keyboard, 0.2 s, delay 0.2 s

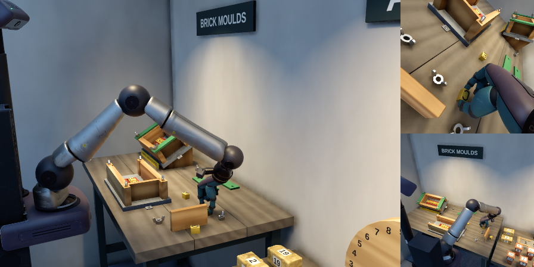R 14 551 1267, 0 100 0, -58 0 81, 12, tips 15 27 124, 15 66 125, 6 43 72, -10 40 64, -21 39 58. Base. Camera 575, 0 22 98, 100 2 0

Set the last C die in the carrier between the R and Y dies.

> r26 w1 e3 x12 middle 0 0 -1 ring 0 0 -1 little 0 1 -1
